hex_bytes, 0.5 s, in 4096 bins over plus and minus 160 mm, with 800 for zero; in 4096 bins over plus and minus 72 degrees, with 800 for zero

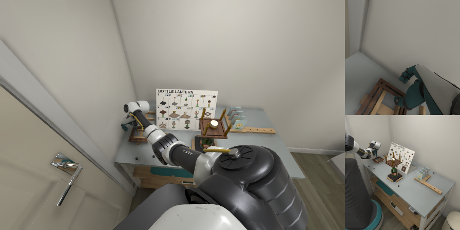R -273 677 495, 0 100 0, -100 0 5, 42, tips 15 18 125, 24 75 126, 7 76 125, -10 40 66, -21 39 60. Base. Head -41 46. Camera 1476, 1 73 68, 100 -1 0

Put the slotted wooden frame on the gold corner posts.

8028028158028047FC905800800800800800800800800800800800800800800800800800800800800
